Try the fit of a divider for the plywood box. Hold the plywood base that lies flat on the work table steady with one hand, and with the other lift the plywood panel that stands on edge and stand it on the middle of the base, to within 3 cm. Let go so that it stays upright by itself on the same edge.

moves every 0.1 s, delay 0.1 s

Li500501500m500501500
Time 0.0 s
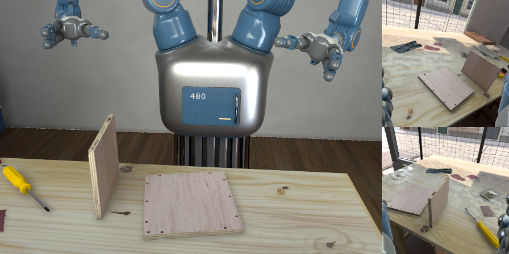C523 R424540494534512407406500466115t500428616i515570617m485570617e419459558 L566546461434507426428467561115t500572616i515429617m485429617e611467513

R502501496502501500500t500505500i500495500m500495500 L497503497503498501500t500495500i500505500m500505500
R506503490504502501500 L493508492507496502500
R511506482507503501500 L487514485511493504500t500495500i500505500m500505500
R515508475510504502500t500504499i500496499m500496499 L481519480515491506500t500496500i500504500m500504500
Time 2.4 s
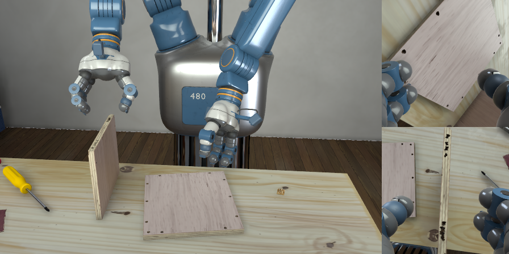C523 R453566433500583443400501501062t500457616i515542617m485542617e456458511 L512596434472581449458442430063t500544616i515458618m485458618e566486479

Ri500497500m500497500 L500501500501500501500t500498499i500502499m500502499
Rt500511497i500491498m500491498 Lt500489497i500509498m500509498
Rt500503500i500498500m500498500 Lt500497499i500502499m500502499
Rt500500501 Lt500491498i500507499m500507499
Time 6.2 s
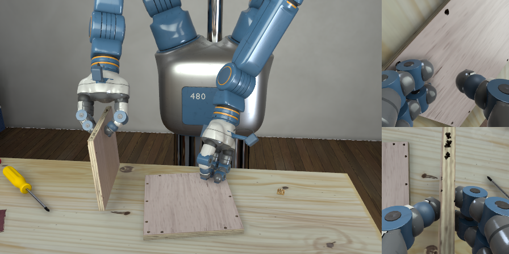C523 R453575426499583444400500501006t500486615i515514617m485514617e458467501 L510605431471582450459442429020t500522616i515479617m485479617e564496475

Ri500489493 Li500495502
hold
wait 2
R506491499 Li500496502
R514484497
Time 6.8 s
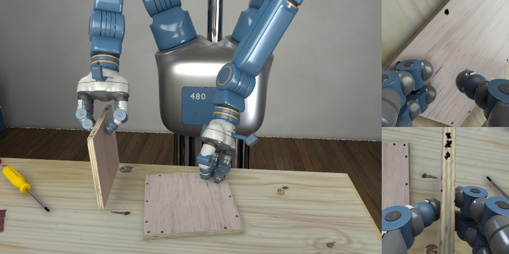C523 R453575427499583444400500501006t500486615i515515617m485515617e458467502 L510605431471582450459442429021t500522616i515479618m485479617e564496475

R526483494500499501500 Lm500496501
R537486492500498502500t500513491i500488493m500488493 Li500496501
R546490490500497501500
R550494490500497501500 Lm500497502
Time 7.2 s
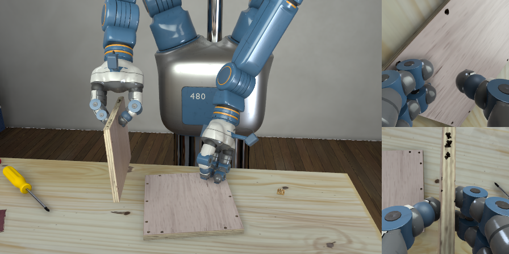C523 R463569424499583444400499500006t500486615i515515617m485515617e466463503 L510605431471582450459442429020t500522616i515479618m485479617e564496475

R551498489500497502500
R550502489500497502500
R545507490499497501500
R538510492 Li500496501
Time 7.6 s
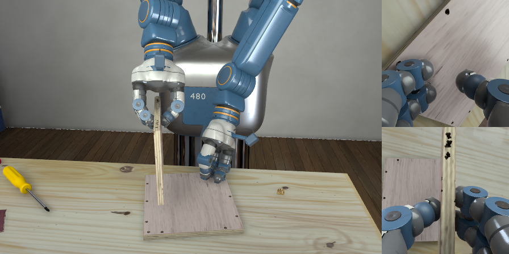C523 R485568419500583444400497495006t500486615i515515617m485515617e483465501 L510605431471582450459442429020t500522616i515480618m485479618e564496475

R526513495 Lm500497501
R515514498
R506513499
R502510500 Lm500497500
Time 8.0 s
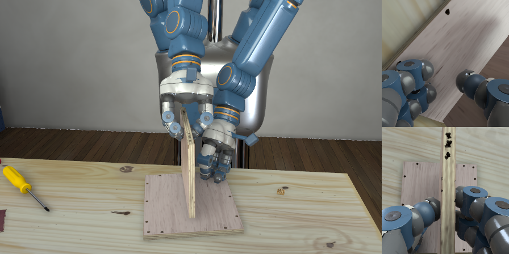C523 R497574416501583444400496493006t500486615i515515617m485515617e493471499 L510605431471582450459442429020t500522616i515480618m485479618e564496475

R500507500
R500503500
R499502501 Li500496501
R500501501
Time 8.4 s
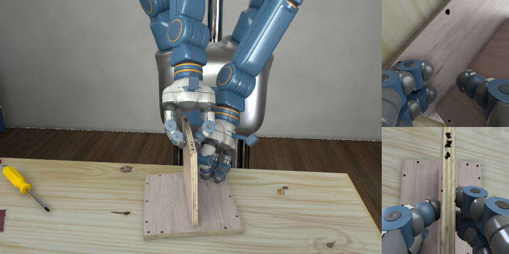C523 R498577416501583444400496493006t500486615i515515617m485515617e495474497 L510605431471582450459443429020t500522616i515480617m485480617e564496475

hold
R500500500
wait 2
Rt500510494i500490495m500490495 Li500495501
Rt500503498i500496498m500497498 Lm500496502
Rt500499500i500501500m500501500
Rt500499500i500501500m500501500
Rt500498500i500502500m500502500
Rt500498500i500502500m500502500
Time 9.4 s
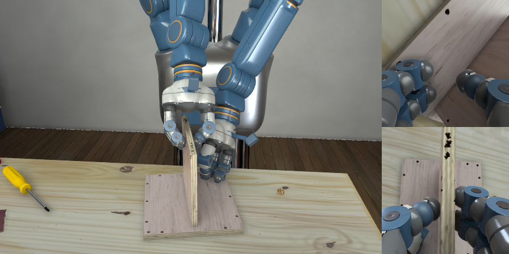C523 R498578416501582443400496493009t500484615i515516617m485516617e495474497 L510605431471582450459442429020t500522616i515479617m485479617e564496475

Rt500495500i500505500m500505500
Rt500494500
hold
Rt500497501 Lm499497501
Rt500497501i500503500m500503500 Li499496502
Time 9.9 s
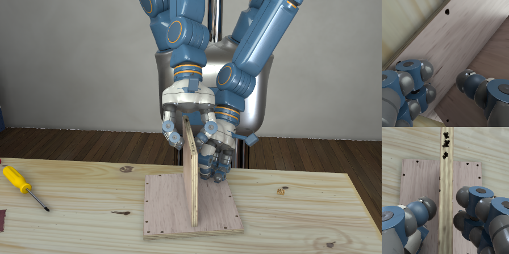C523 R498578416501583444400496493019t500479615i515520617m485520617e495474497 L510605431471582450459442429020t500522616i515479617m485479618e564496475

R500495502t500494501i500506500m500506500
R500488504t500497500i500503500m500503500 L501502501
R499479506t500493500i500507500m500507500 L503498503i500496502
R498472510t500498500i500502500m500502500 L506491507t500503500i500493501m500494500
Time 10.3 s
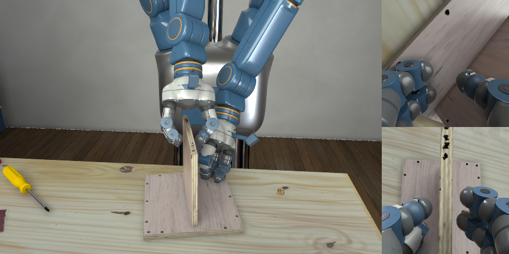C523 R498575417501582443400496493027t500474616i515524617m485524617e495472498 L510605431471582450459443429020t500522616i515479617m484479618e564496475

R496465517t500493500i500507500m500507500 L512476514t500506500i500490501m500492500
R493461525t500498500i500502500m500502500e482467527 L519464523t500503500i501499499m501499499
R489464532t500493500i500507500m500507500e482467531 L524461529t500507500i501496499m501496500
R485471536t500498500i500502500m500502500e486470533 L525463531t500503500i501501499m501499500
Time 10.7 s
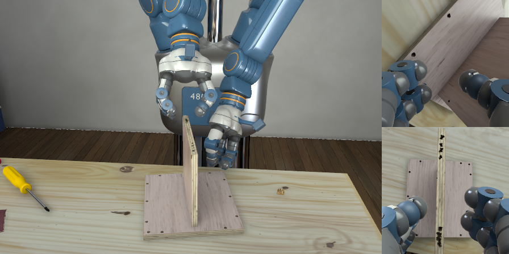C523 R496563422501582443400496493035t500470616i515528617m485528617e490460508 L514598435471582450459442429029t500525616i515473619m484474618e570486479

R485478534t500493500i500507500m500507500e489475531 L523468529t500507500i500495499m500494500
R487482530501500500500t500498500i500502500m500502500e490480528 L520474525t500502500i500499500m500498500
R490487524t500493500i500507500m500507500e491486522 L515481520t500507500i500493500m500493500
R493491517t500493500i500508500m500508500 L511487514
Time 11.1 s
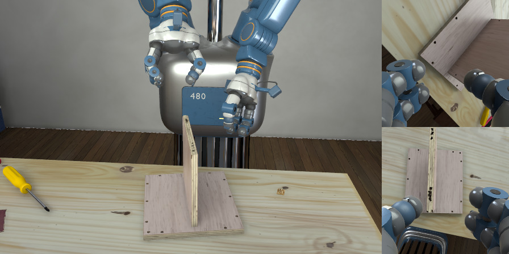C523 R490550439501582443400497493046t500465616i515533617m485533617e485449522 L525582449471582450459442429038t500531616i515471617m485471618e580472489

R496495508 L505494507
hold
hold
hold
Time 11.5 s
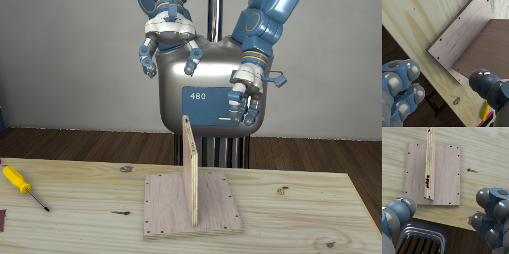C523 R488548443501583444400497493059t500459616i515540618m485540617e483446526 L528579453471582450459442429047t500536616i515466618m485466618e582468492

hold
hold
hold
hold
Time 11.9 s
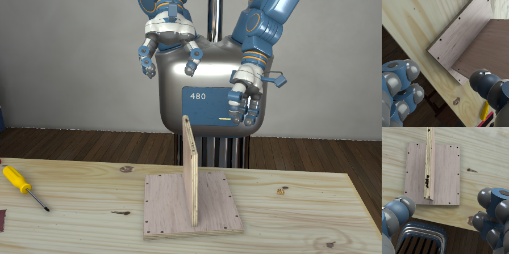C523 R488548443501583444400496493060t500458616i515541617m485541617e483446526 L528579453471582450459442429048t500536616i515465618m485465618e582468492

hold
hold
hold
hold
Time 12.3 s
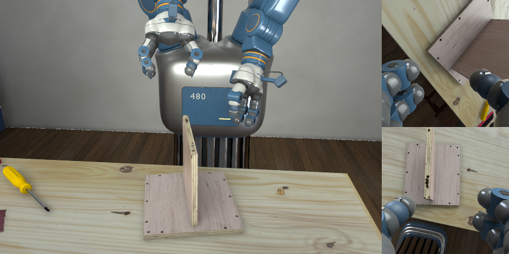C523 R488548443501583444400496493060t500458616i515541617m485541617e483446526 L528579453471582450459442429048t500536616i515465618m485465618e582468492

hold
hold
hold
hold
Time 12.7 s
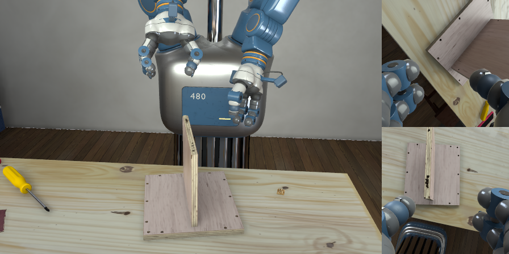C523 R488548443501583444400496493060t500458616i515541617m485541617e483446526 L528579453471582450459442429048t500536616i515465618m485465618e582468492

done
